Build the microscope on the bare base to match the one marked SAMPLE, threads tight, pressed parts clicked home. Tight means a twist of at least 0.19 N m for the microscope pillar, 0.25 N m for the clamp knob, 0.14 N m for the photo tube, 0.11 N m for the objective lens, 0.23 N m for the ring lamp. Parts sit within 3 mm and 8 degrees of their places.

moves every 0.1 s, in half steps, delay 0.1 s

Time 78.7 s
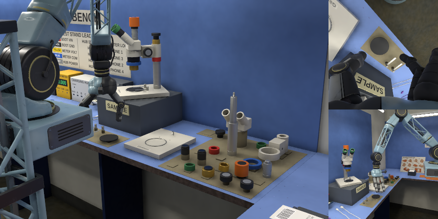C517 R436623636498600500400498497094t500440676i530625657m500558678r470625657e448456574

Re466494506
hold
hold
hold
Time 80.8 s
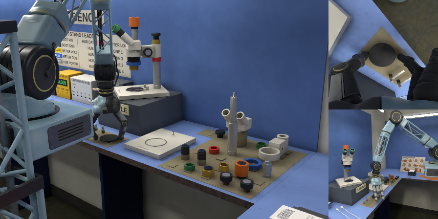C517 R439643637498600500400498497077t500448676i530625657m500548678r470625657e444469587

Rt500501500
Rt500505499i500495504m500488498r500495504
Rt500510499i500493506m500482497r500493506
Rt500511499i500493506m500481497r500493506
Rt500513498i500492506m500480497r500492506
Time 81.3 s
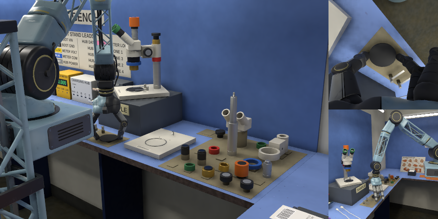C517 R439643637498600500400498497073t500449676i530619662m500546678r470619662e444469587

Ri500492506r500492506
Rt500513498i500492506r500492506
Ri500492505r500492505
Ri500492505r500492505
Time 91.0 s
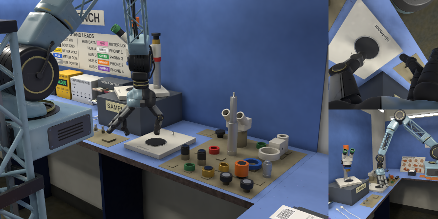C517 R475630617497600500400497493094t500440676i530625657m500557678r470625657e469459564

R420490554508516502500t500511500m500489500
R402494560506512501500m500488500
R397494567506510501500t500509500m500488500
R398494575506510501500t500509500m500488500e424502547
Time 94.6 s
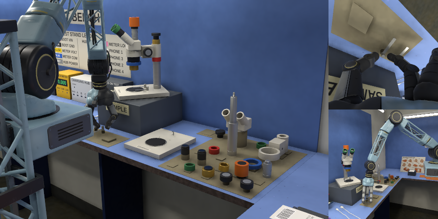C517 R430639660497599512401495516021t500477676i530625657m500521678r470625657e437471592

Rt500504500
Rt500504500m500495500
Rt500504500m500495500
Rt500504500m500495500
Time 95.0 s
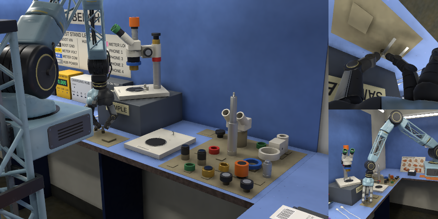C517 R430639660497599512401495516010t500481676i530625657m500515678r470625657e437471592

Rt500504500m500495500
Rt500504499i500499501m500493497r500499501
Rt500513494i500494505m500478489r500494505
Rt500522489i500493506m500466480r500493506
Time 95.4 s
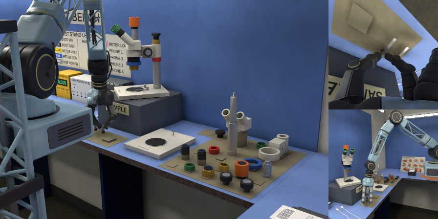C517 R430639660497599512401495516007t500483676i530624657m500513678r470624657e437471592

Rt500524487i500493506m500464478r500492506
Rt500525487i500492506m500463478r500492506
Rt500524488i500492506r500492506
Ri500492506r500492505
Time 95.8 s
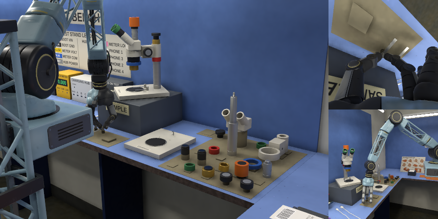C517 R430639660497599512401495516004t500485675i530615665m500512677r470615665e437471592

Ri500492505r500492505
R500492498i500492505r500492505
R500478498r500492505
R507466489i500493504r500492505
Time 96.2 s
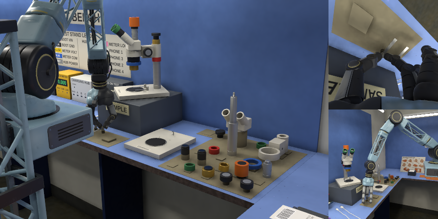C517 R430637660497599512401495516004t500485675i530605672m500512677r470604672e437470591

R521466474
R545476452
R569484431498500501500
R586490414497500503500i500498501
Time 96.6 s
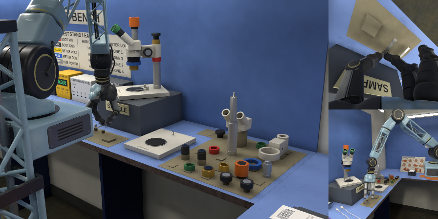C517 R436632653497599512401496516004t500485675i530600674m500512677r470599675e439465586

R595492409497500503500
R604494417495500503500e578482445
R611492435
R622494459
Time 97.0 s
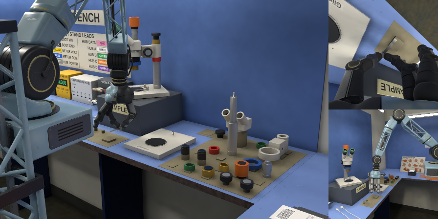C517 R455631636495599510401494516004t500485675i530599675m500512677r470598675e454460575

R629496479498500501500
R626498491498500501500
R613498493498500501500
R592500496
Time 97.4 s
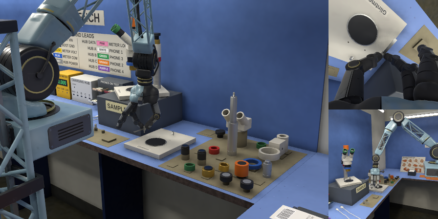C517 R482630632494599508402493516004t500485675i530599675m500512677r470598675e475463564

R569504497
R546510499498500500500
R521514499
R504514499
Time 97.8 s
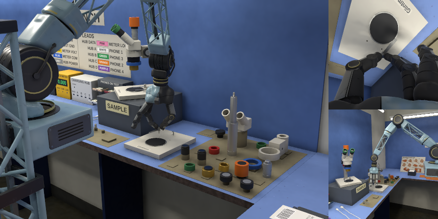C517 R493632632493600507402492516004t500485675i530599675m500512677r470598675e482467562

hold
hold
R502500500
hold
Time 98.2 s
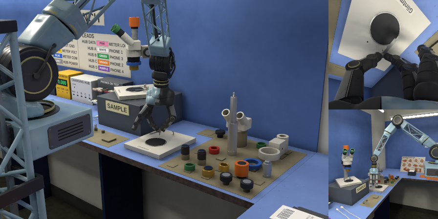C517 R493632632494600507402492516004t500485675i530599675m500512677r470598675e482467563

R500500500
hold
hold
hold
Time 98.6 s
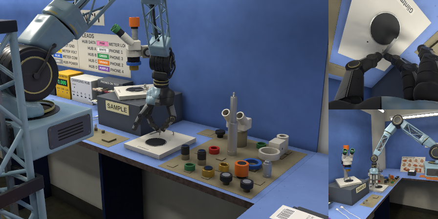C517 R493632632494600507402493516004t500485675i530599675m500512677r470598675e482468563

R498504500502498499500
R496506499503496495500
R495508497501496494500
R497506497501496494500
R498504500
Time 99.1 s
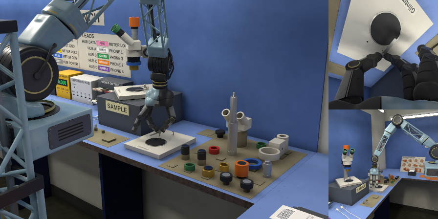C517 R492634631496600509401495513004t500485675i530599675m500512677r470598675e480467564

hold
hold
R500502500
hold
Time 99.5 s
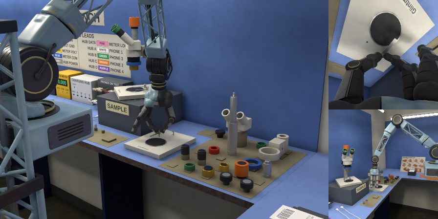C517 R492634631497600509401496513004t500485675i530599675m500512677r470598675e479467565

R500502502
hold
R502502500
hold
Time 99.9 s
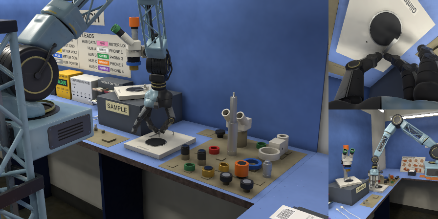C517 R492635632497600509401496513004t500485675i530599675m500512677r470598675e479467565

R500504498
hold
R498506500
R500508500
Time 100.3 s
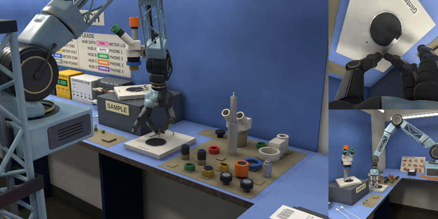C517 R492635632497600509401496513004t500485675i530599675m500512677r470598675e479467565

hold
R500508498
hold
hold
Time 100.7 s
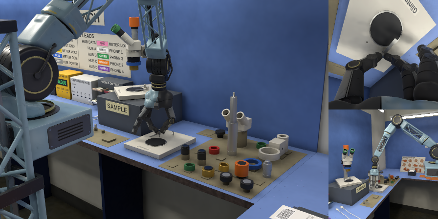C517 R492635632497600509401496513004t500485675i530599675m500512677r470598675e479468565

hold
R500502500
R500494500
R500490500
R498486500
R498490500
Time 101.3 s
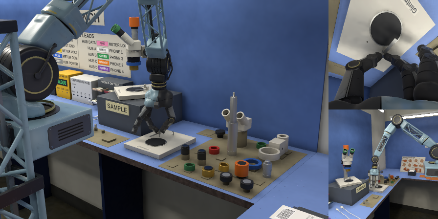C517 R492634632497600509401496513004t500485675i530599675m500512677r470598675e479467565

R500496500
hold
hold
hold
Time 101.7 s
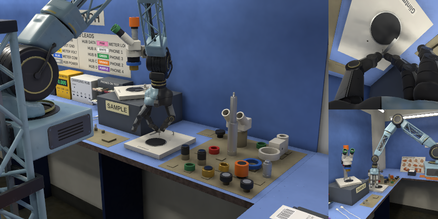C517 R492633632497600509401496512004t500485675i530599675m500512677r470598675e479466564

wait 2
R500506498497500497500
R499510498495500495500
hold
R498504500
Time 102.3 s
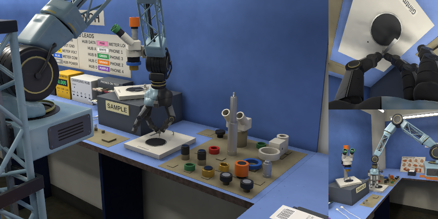C517 R492634631499600507401499512004t500485675i530599675m500512677r470598675e476467567

hold
R502502500
hold
R500502502
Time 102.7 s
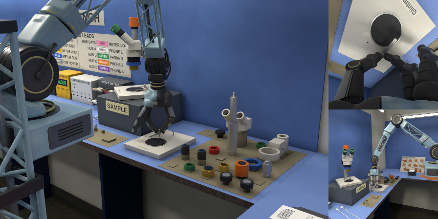C517 R492634631500600507401499513004t500485675i530599675m500512677r470598675e476467567

hold
R500502502
R500502500
R500504498
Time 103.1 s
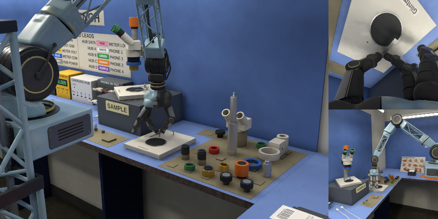C517 R492635632500600507401499513004t500485675i530599675m500512677r470598675e476467568

R500506498
hold
R500508500
hold
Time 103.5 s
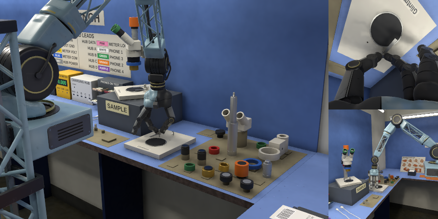C517 R492635631500600507401499513004t500485675i530599675m500512677r470598675e477467568

hold
R500510498
hold
hold
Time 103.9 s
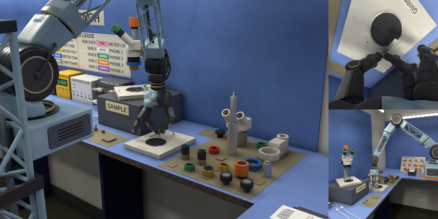C517 R492635632500600507401499513004t500485675i530599675m500512677r470598675e477467568

hold
R500502500
R500494498
R500490500
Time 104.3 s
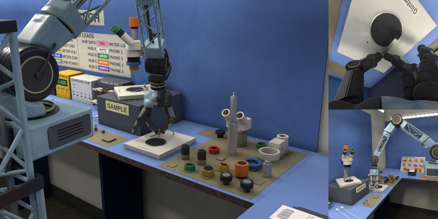C517 R492635631500600507401499513004t500485675i530599675m500512677r470598675e477467567

R500486500
R500490500
hold
hold
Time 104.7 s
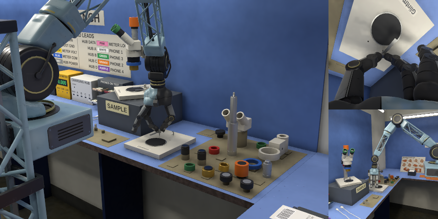C517 R492633631500600507401499513004t500485675i530599675m500512677r470598675e476466566

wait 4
R498504500500498498500
R498510500501498496500
R496510499
hold
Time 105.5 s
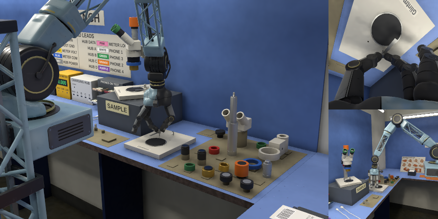C517 R492634631501600507401500512004t500485675i530599675m500512677r470598675e475466567

R502502500
hold
hold
R498500501
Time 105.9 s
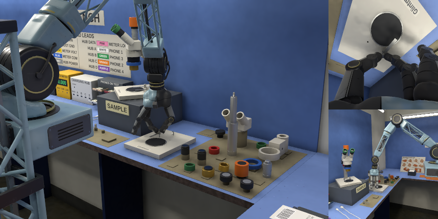C517 R492634631501600507401500512004t500485675i530599675m500512677r470598675e475466568

R500502500
hold
R502502500
R500504500
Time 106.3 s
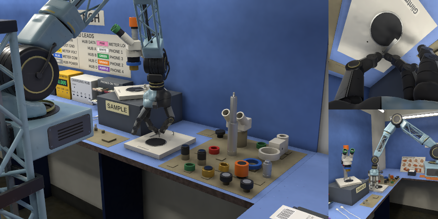C517 R492635632501600507401500512004t500485675i530599675m500512677r470598675e475467568

R500504500
R499504498
R499504498
R500504500
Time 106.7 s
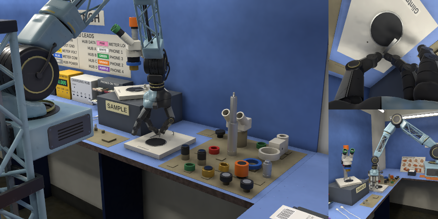C517 R492635632501600507401501512004t500485675i530599675m500512677r470598675e475467569

R500504500
hold
hold
hold
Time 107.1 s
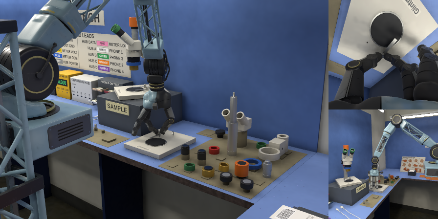C517 R492636631501600507401501512004t500485675i530599675m500512677r470598675e475467569

R500508500
R500512500
R500514500
R500512500
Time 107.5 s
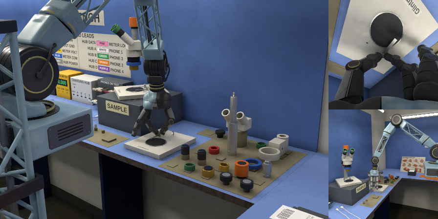C517 R492636631501600507401501512004t500485675i530599675m500512677r470598675e475468569

hold
R500512502i500499500m500464479
hold
R498510501
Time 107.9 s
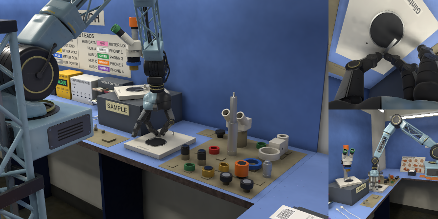C517 R492638632501600507401501512004t500485675i530598675m500512677r470598675e476468570

R496508499i500497501
R497510497
hold
R499510498
R500510498
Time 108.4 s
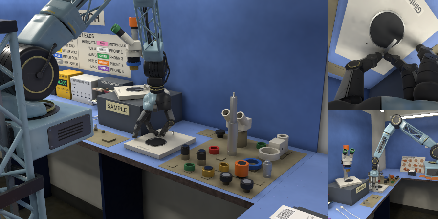C517 R492638632502600508401501512004t500485675i530595676m500512677r470598675e475469570

hold
hold
R498510500
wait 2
R498504500
R498500500t500518492m500472486
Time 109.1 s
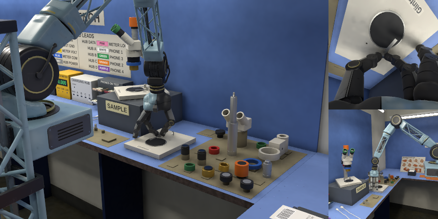C517 R492638632501600507401501512004t500485675i530595676m500512677r470598675e476469570

Rt500506497m500490496
Rt500499500m500499500
Rm500501500
hold
Rt500500499m500501500
Rt500498500m500502500
Rt500494500i500510495m500507500r500509495
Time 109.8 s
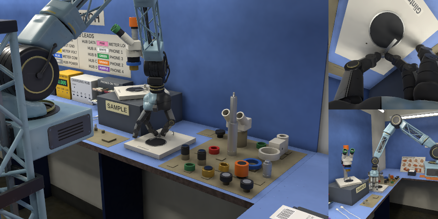C517 R492638632501600507401501512009t500482675i530595676m500514678r470598675e476469570

Rt500493501i500517491m500507500r500515491
Rt500493500i500517490r500515490
R500496500t500498500i500516489r500513491
R500486500i500514489r500512490
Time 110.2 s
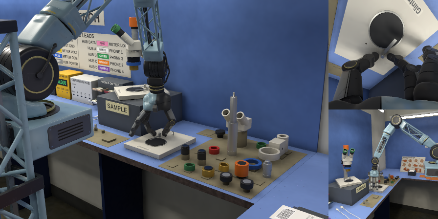C517 R492638632501600507401500512022t500475675i530611668m500521678r470612667e476469570

R498472500i500511492r500510492
R487464501i500507494r500507494e478474490
R470464505e468472494
R434476510
